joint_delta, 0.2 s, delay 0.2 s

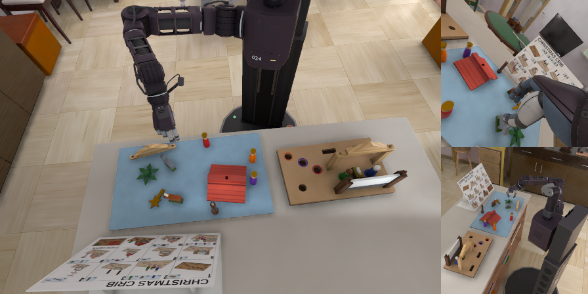R joints 114 66 -108 110 90 -54 16, 504 -222 932, 1 0 -100, 87 49 1, 29, tips 13 18 104, 20 60 105, 5 60 105, -8 34 56, -18 32 50. Torso joints 542. Base. Camera 854 93 1597, -44 -20 -87, -29 96 -7

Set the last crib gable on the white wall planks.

R489567493375618489251500t500500500i500500500r500500500l500500500
